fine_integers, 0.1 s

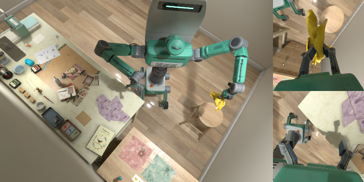R 368 -298 906, 0 0 -100, 0 -100 0, 116. L 441 439 967, 0 0 -100, 1 100 0, 9. Base. Camera 964 -391 2294, -38 8 -92, -1 100 9
36771,-29826,90621,-31414,5,37,11598,44054,43862,96657,-82,-31408,20,912,0,0,0

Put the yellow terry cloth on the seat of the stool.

36729,-29877,90612,-31407,6,28,11600,44018,43808,96700,4,-31403,2,484,2627,4570,387
